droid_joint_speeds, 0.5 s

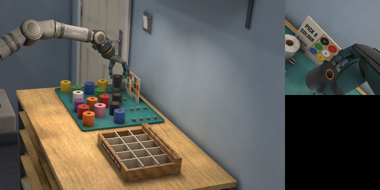R joints -37 65 -42 48 29 41 15, 682 194 111, 0 0 -100, 100 -7 0, 41, tips 13 11 105, 18 65 105, 3 65 105. Torso joints 573. Base. Camera -74 -1741 803, 39 85 -35, 92 -39 7

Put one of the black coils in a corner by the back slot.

[-0.02, -0.29, -0.18, 0.65, -0.04, -0.18, 0.11, 0.67, 0.000, 0.000, 0.000, 0.000, 0.000, 0.000, 0.000, 0.000, 0.000, 0.000, 0.000, 0.000, 0.000]
